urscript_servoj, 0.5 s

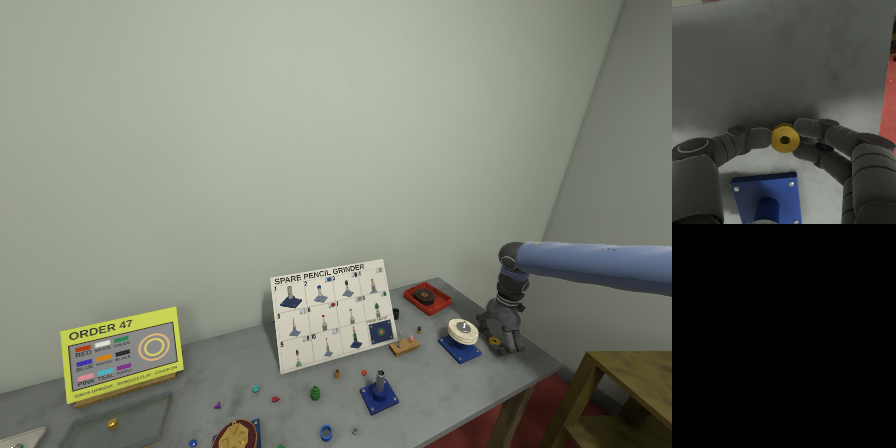R joints 102 34 -123 79 -66 15 -73, 898 -329 13, 0 0 -100, -88 -47 0, 22, tips 0 -24 158, 15 21 159, -15 21 160. Torso joints 644. Base. Camera 148 21 700, 89 28 -35, 30 -95 -1
servoj([1.7883, 0.5989, -2.1547, 1.3819, -1.1496, 0.2545, -1.2772])
rq_move(218)
set_thumb([0.000, -0.024, 0.158])
set_index([0.015, 0.021, 0.159])
set_middle([-0.015, 0.021, 0.160])
set_torso([0.644])
set_base([0.000, 0.000, 0.0000])

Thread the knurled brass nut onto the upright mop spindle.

servoj([1.8969, 0.5981, -2.1718, 1.4238, -1.1959, 0.3193, -1.4377])
rq_move(242)
set_thumb([0.000, -0.013, 0.152])
set_index([0.015, 0.011, 0.155])
set_middle([-0.015, 0.011, 0.156])
set_base([0.000, 0.000, 0.0004])
